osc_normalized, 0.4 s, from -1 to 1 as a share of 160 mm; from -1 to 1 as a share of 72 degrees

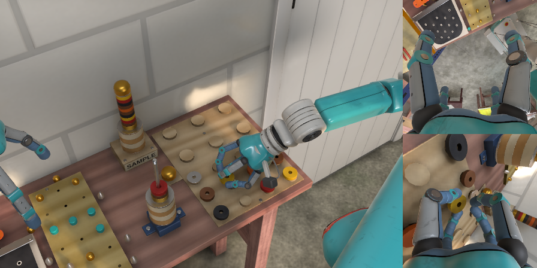R 440 -144 41, 53 52 -67, 83 -17 53, 23, tips 0 -27 123, 9 0 116, 0 10 116, -28 0 123. L 507 249 373, 0 0 -100, 0 -100 0, 126, tips 0 73 123, 73 0 123, 0 -73 123, -73 0 123. Camera 109 336 819, 42 -52 -74, -79 -61 -2

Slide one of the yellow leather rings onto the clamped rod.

[0.073, 0.219, 0.428, 0.000, 0.001, 0.084, 0.88, 0.000, 0.000, 0.000, 0.000, 0.000, 0.000, 0.000, 0.000, 0.000, 0.000, 0.000, 0.000, 0.000, 0.000, 0.000, 0.000, 0.000, 0.000, -1.00, 0.000, 0.000, 0.000, 0.000, 0.000, 0.000, 0.000, 0.000, 0.000, 0.000, 0.000, 0.000]
